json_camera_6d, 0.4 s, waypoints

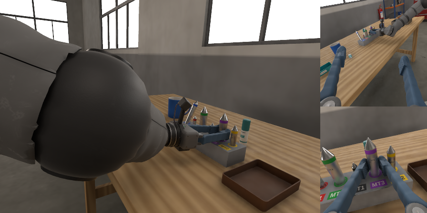R 188 79 585, 91 2 41, 39 25 -88, 22. L -450 -119 717, 94 24 -25, -34 56 -76, 124. Camera 286, 5 -97 -25
{"right": {"position": [0.188, 0.079, 0.585], "rotation": [0.120, -0.968, -0.220, 0.394, 0.250, -0.885], "gripper": 0.022}, "left": {"position": [-0.450, -0.119, 0.717], "rotation": [0.045, -0.795, -0.605, -0.343, 0.557, -0.757], "gripper": 0.124}}

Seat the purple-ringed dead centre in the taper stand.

{"right": {"position": [0.188, 0.086, 0.586], "rotation": [0.131, -0.967, -0.216, 0.392, 0.251, -0.885], "gripper": 0.000}, "left": {"position": [-0.449, -0.119, 0.718], "rotation": [0.045, -0.795, -0.605, -0.343, 0.556, -0.757], "gripper": 0.124}}
